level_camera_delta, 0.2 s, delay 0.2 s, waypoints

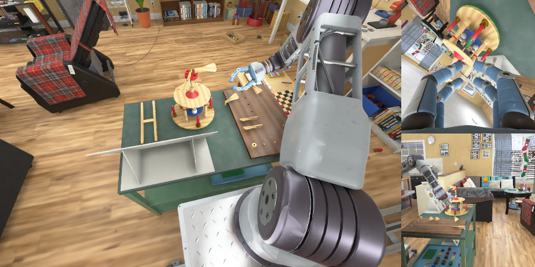R 163 502 644, -89 40 -21, 44 63 -64, 19, tips 18 -17 147, 18 17 147, -18 18 147, -18 -18 147. Base. Camera 703, 0 82 57, 100 0 0

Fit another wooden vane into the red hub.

R492612548460512426501t500499500i500500500m500500500r500500500 B500500500
